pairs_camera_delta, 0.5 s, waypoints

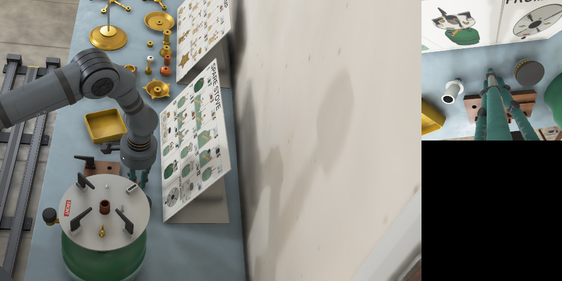R -221 131 1668, -14 63 76, 66 63 -41, 24. Camera 1391, 15 -64 -76

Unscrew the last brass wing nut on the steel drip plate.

position x=+3 y=-15 z=-17 rotation rx=-0.1 ry=+0.0 rz=+0.0 grip=+3
